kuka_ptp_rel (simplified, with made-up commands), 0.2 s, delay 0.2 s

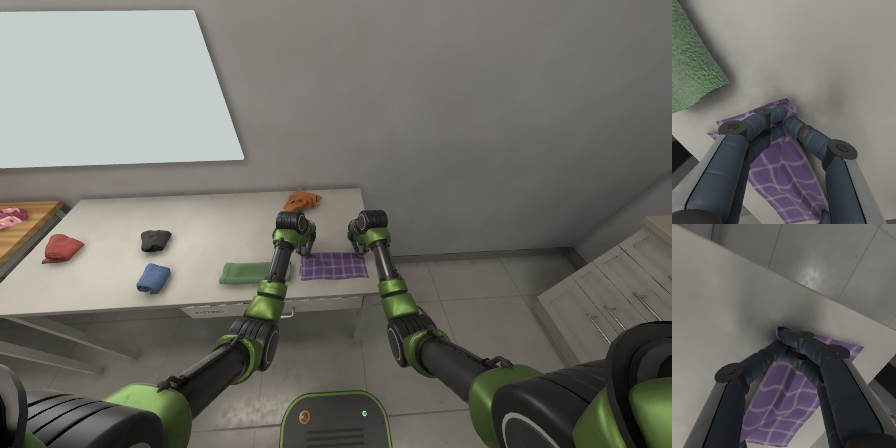R joints -9 22 82 12 -71 159, 640 -119 823, -8 -4 -100, -87 -48 9, 0, tips 0 -6 146, 12 5 147, -12 3 147. L joints -12 24 79 12 -70 160, 645 87 824, -8 5 -100, 85 -51 -9, 0, tips 0 10 146, 12 -5 148, -12 -4 148. Torso joints 597. Base. Head -3 49. Camera 113 -4 1600, 66 -3 -75, -5 -100 0

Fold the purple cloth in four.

R: PTP_REL {A1 -0.01, A2 0.06, A3 -0.11, A4 0.00, A5 0.03, A6 0.00}
L: PTP_REL {A1 0.00, A2 0.03, A3 -0.08, A4 0.00, A5 0.03, A6 -0.01}
